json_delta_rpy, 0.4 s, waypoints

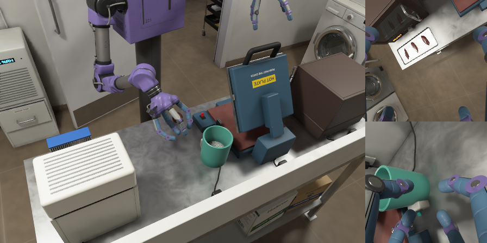R 638 -252 1007, 74 17 -66, -68 16 -72, 64, tips 0 -42 179, 42 0 179, 0 42 179, -41 0 179. L 467 414 1262, 41 15 -90, 5 -99 -14, 195, tips 0 110 179, 110 0 179, 0 -110 179, -110 0 179. Camera 1226 -760 1881, -52 45 -72, 61 79 6

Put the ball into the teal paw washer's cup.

{"right": {"position": {"x": -151.3, "y": 60.7, "z": -28.0}, "rotation": {"roll": 0.8, "pitch": 17.9, "yaw": 18.8}, "thumb": {"thumb_x": 0.0, "thumb_y": -0.1, "thumb_z": 0.2}, "index": {"index_x": 0.1, "index_y": 0.0, "index_z": -0.1}, "middle": {"middle_x": 0.0, "middle_y": 0.0, "middle_z": -0.1}, "ring": {"ring_x": -0.1, "ring_y": 0.0, "ring_z": -0.1}}, "left": {"position": {"x": 0.0, "y": 0.1, "z": -0.1}}}
